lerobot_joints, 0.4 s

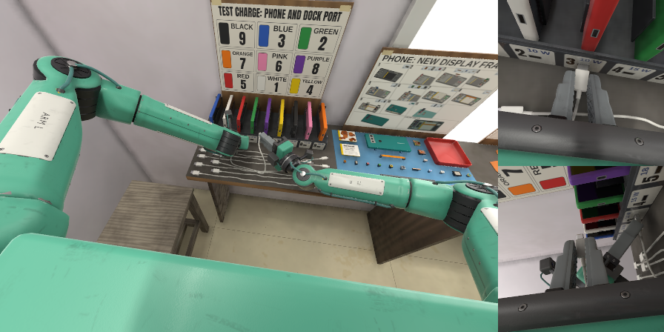R joints 59 33 -96 101 -57 -34 -149, 632 29 117, 72 70 0, 0 0 -100, 11. L joints 90 27 -126 99 -152 55 -72, 683 134 32, 70 0 -71, 0 -100 0, 15. Torso joints 651. Base. Camera 129 10 632, 58 8 -81, 14 -99 0
{"right_j1.pos": 59.3, "right_j2.pos": 32.9, "right_j3.pos": -96.3, "right_j4.pos": 101.2, "right_j5.pos": -57.1, "right_j6.pos": -33.9, "right_j7.pos": -149.5, "right_grip.pos": 10, "left_j1.pos": 90.0, "left_j2.pos": 27.2, "left_j3.pos": -126.0, "left_j4.pos": 99.4, "left_j5.pos": -151.9, "left_j6.pos": 55.3, "left_j7.pos": -72.2, "left_grip.pos": 13, "t1.pos": 650.5, "forward.pos": 0.0, "left.pos": 0.0, "turn_left.pos": 0.0}

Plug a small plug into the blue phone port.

{"right_j1.pos": 59.3, "right_j2.pos": 32.9, "right_j3.pos": -96.3, "right_j4.pos": 101.0, "right_j5.pos": -57.2, "right_j6.pos": -33.7, "right_j7.pos": -149.3, "right_grip.pos": 0, "left_j1.pos": 90.1, "left_j2.pos": 26.8, "left_j3.pos": -125.9, "left_j4.pos": 97.4, "left_j5.pos": -150.9, "left_j6.pos": 53.8, "left_j7.pos": -73.3, "left_grip.pos": 0, "t1.pos": 650.5, "forward.pos": 0.0, "left.pos": 0.0, "turn_left.pos": 0.0}
